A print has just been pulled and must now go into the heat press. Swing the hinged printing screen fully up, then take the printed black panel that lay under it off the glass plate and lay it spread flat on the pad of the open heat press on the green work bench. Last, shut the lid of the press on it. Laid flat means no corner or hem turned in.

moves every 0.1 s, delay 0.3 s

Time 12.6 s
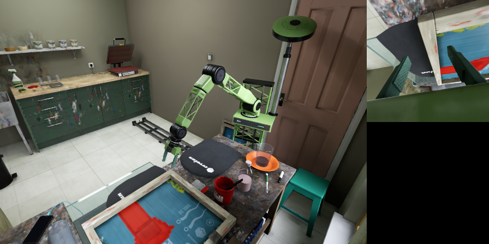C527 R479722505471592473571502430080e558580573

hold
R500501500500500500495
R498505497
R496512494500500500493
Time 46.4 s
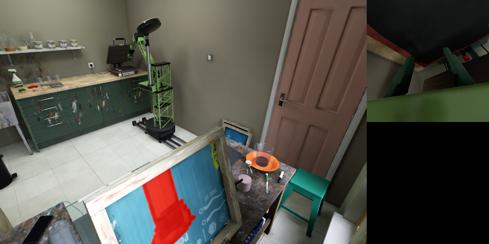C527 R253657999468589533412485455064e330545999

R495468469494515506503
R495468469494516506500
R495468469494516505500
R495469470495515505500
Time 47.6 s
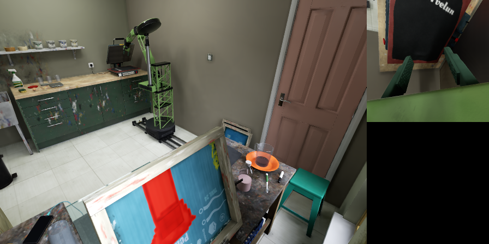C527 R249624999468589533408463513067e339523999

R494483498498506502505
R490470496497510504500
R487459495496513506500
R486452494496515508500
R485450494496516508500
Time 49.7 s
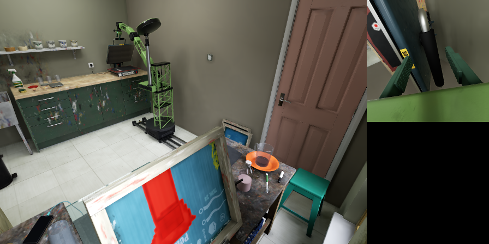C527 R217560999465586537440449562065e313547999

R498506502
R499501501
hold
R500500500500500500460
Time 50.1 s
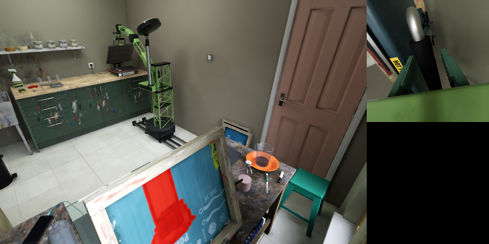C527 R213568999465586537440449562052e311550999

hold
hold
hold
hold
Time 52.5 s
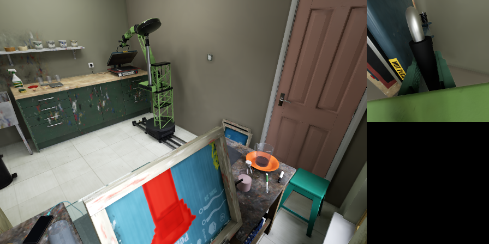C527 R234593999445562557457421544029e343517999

R515548483507500507500
R514549485507500507500
R513550487507500506500
R511550489506500506500
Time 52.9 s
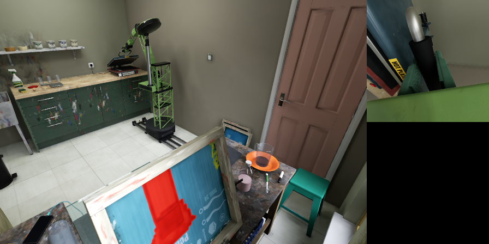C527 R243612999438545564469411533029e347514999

R509550491506500506500
R507549493506500506500
R505546495505500505500
R503539497503500503500
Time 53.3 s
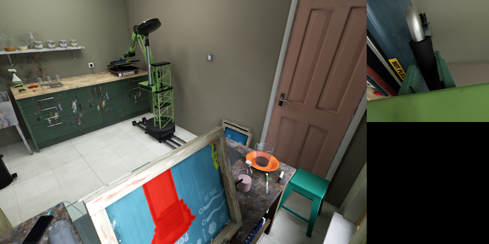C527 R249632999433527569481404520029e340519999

R501533499502500502500
R500527500501500501500
R500522500501500500500
R499516501500500500500
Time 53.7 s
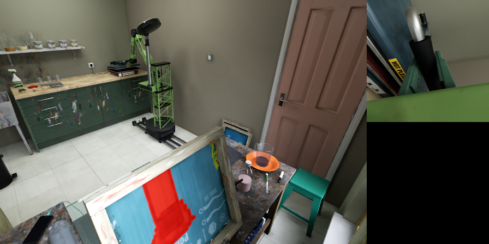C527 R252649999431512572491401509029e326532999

R499511501
R498507502498500498500
R498504502
hold
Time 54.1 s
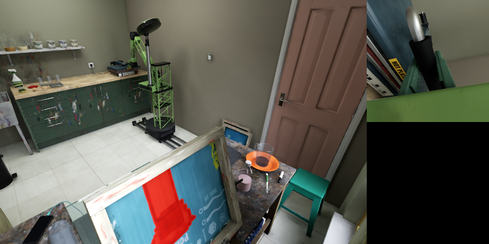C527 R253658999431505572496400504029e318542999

hold
R499502501498500498531
R501501499498500498540
R502500498
R503499497
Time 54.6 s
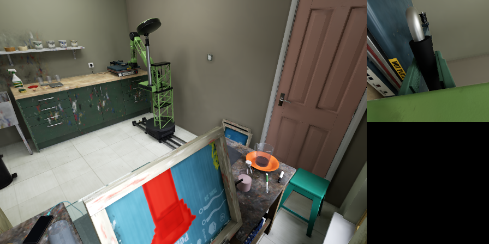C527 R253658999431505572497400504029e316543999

R504500496
R507500493
R513498487
R517495482499500499500
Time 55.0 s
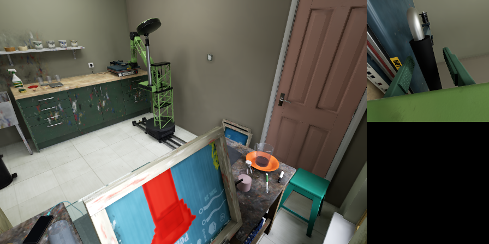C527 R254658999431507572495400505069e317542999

R518487482497500497500
R516479484495500496500
R512471488494500494500
R508468491493500493500
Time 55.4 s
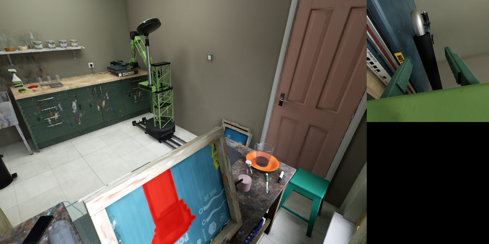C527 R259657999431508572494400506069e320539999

R506473494494500494500
R504483496496500496500
R501493499
hold
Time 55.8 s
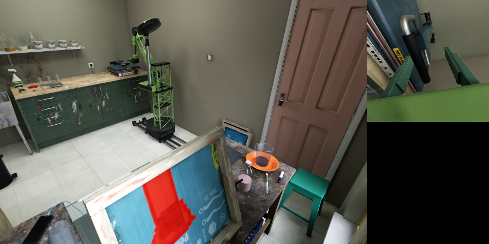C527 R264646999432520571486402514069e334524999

hold
hold
hold
hold
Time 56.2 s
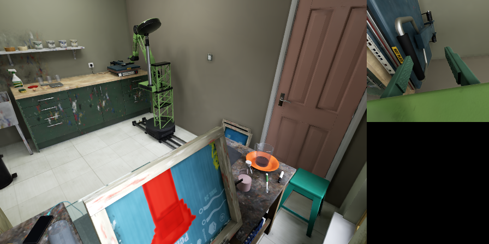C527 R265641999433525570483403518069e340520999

hold
hold
hold
hold
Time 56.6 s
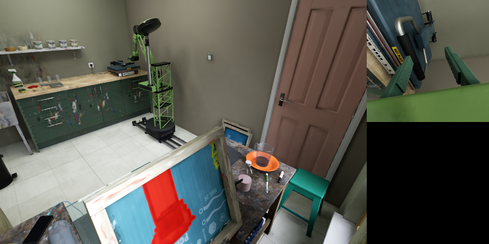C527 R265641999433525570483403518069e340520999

hold
hold
hold
hold
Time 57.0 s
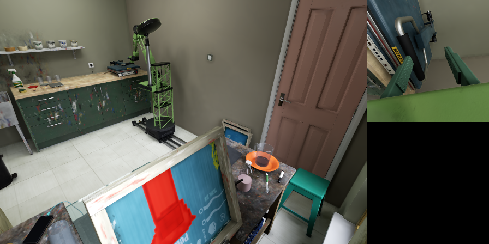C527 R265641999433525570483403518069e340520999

done
